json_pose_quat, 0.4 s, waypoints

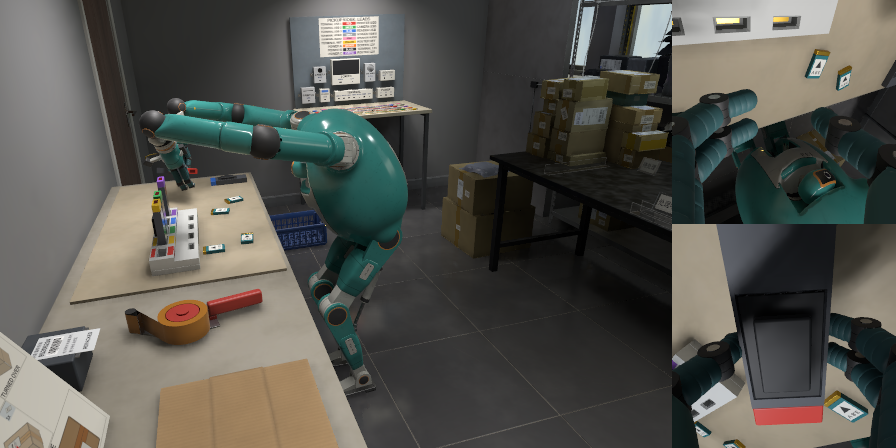R 600 -224 138, 13 25 -96, -65 -70 -28, 51, tips 0 -34 145, 12 34 146, -12 34 146. L 553 194 214, -25 -51 -82, 7 -86 51, 38, tips 0 28 146, 12 -27 147, -12 -27 147. Base. Camera 489 1697 637, -24 -89 -38, -96 28 -3
{"right": {"position": [0.600, -0.224, 0.138], "rotation": [0.143, -0.923, 0.356, -0.017], "gripper": 0.051, "thumb": [0.000, -0.034, 0.145], "index": [0.012, 0.034, 0.146], "middle": [-0.012, 0.034, 0.146]}, "left": {"position": [0.553, 0.194, 0.214], "rotation": [0.268, 0.955, -0.001, -0.129], "gripper": 0.038, "thumb": [0.000, 0.028, 0.146], "index": [0.012, -0.027, 0.147], "middle": [-0.012, -0.027, 0.147]}, "base": [0.000, 0.000, 0.000]}

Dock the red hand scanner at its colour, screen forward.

{"right": {"position": [0.562, -0.109, 0.142], "rotation": [0.231, -0.806, 0.544, 0.037], "gripper": 0.037, "thumb": [0.000, -0.002, 0.134], "index": [0.012, 0.007, 0.139], "middle": [-0.012, 0.007, 0.139]}, "left": {"position": [0.530, 0.170, 0.198], "rotation": [0.366, 0.906, -0.195, -0.084], "gripper": 0.037}}
